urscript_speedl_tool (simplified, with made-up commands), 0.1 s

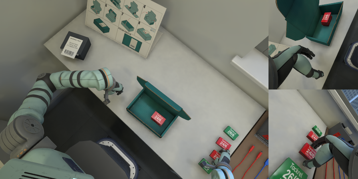R 407 1039 -27, 0 100 -1, 70 0 72, 53, tips 13 6 104, 18 72 106, 4 72 105. L -99 931 255, -38 91 -19, -81 -42 -41, 54, tips 13 -6 105, 18 -73 106, 3 -73 105. Base. Camera 1058, 1 96 29, 100 -1 0

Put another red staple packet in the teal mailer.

right: speedl(in_tool([-0.004, -0.001, 0.003, 0.00, 0.00, 0.00]), a=5)
right: rq_move(86)
right: set_thumb([0.000, 0.000, 0.000])
right: set_index([0.000, 0.000, 0.000])
right: set_middle([0.000, 0.000, 0.000])
left: speedl(in_tool([0.000, 0.000, 0.000, 0.00, 0.00, 0.00]), a=5)
left: rq_move(83)
left: set_thumb([0.000, 0.000, 0.000])
left: set_index([0.000, 0.000, 0.000])
left: set_middle([0.000, 0.000, 0.000])
set_base([0.000, 0.000, 0.00])
